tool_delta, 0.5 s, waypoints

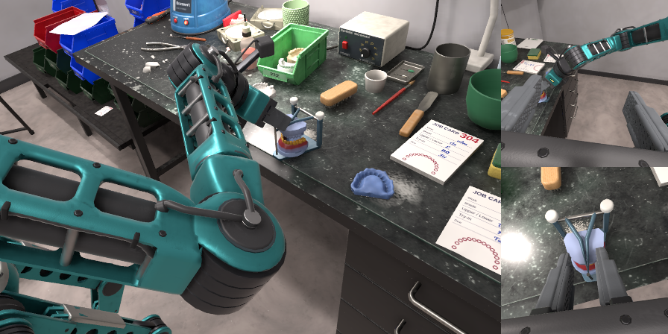R 6 407 563, 53 74 41, 61 0 -79, 27. L -354 137 625, 79 25 -56, -61 14 -78, 94. Camera 501, -7 68 73, 99 10 0

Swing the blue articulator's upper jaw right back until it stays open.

R492501509500500500491 L500500500
